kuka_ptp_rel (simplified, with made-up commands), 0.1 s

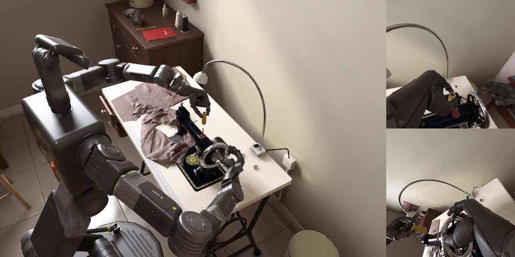R joints 53 79 -82 101 27 26 145, 467 -276 1018, 17 99 0, 95 -16 -26, 43, tips 15 18 124, 24 76 125, 6 76 125, -10 40 66, -21 39 60. L joints 77 20 -72 98 55 -57 84, 502 -111 1083, -10 -63 -77, -99 15 0, 6, tips 16 -32 124, 16 -60 125, 7 -45 62, -10 -43 56, -22 -42 51. Torso joints 339. Base. Camera -204 -904 1967, 47 57 -67, 77 -63 0

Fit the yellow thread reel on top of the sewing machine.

R: PTP_REL {A1 -0.06, A2 -0.06, A3 0.05, A4 0.08, A5 0.10, A6 -0.13, A7 -0.15}
R: GRIP(43.7)
L: PTP_REL {A1 -0.15, A2 -0.16, A3 -0.20, A4 0.21, A5 -0.22, A6 0.01, A7 -0.17}
L: GRIP(0.0)
